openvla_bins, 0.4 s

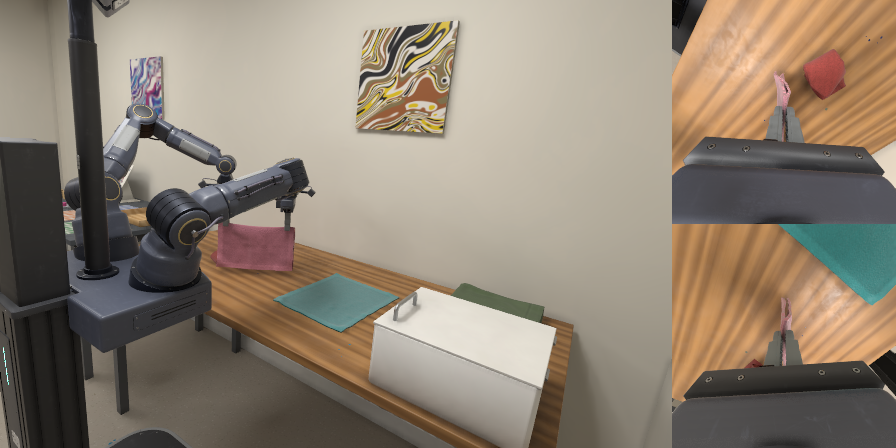R -189 12 1421, -8 96 28, 3 28 -96, 5. L -423 -5 1411, -9 96 28, -3 -29 96, 5. Base. Camera 550, 8 -97 -23

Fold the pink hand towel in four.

127 126 148 134 109 121 11 129 129 130 134 109 127 12 128 128 128
